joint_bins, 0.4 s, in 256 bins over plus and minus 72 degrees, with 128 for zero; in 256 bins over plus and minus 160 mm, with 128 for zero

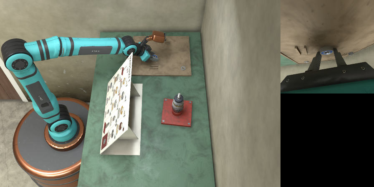R joints -26 -7 122 0 22 0, 636 283 27, 61 30 -73, -44 90 0, 41. Base. Camera 653 -892 1399, -5 55 -83, 100 4 -4

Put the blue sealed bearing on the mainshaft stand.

128 127 126 128 131 128 72 128 128 128
